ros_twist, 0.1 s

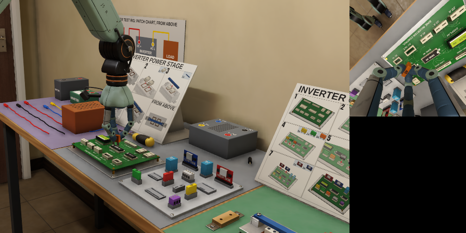R 446 102 93, -1 -1 -100, 94 33 -1, 3, tips 0 -13 146, 5 6 144, -6 6 145. Base. Camera -107 -766 451, 64 72 -28, 75 -65 5

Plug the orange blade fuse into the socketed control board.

twist: {linear: {x: -0.028, y: 0.192, z: -0.025}, angular: {x: -0.04, y: 0.00, z: -0.81}}
gripper: {position: 0.024}
thumb: {thumb_x: 0.000, thumb_y: 0.000, thumb_z: 0.000}
index: {index_x: 0.000, index_y: 0.000, index_z: 0.000}
middle: {middle_x: 0.000, middle_y: 0.000, middle_z: 0.000}
cmd_vel: {linear: {x: 0.000, y: 0.000}, angular: {z: 0.00}}
